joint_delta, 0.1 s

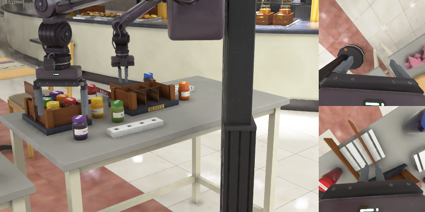R joints 72 73 -107 65 -56 10 -22, 406 -578 89, 0 1 -100, -95 -31 0, 18. L joints 119 80 -129 107 -79 1 -156, 401 421 244, 0 0 -100, 100 -2 0, 110. Torso joints 904. Base. Camera 45 1484 586, 8 -95 -29, -100 -8 -2

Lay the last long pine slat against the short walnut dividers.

R489429463367526569289500 B500500500
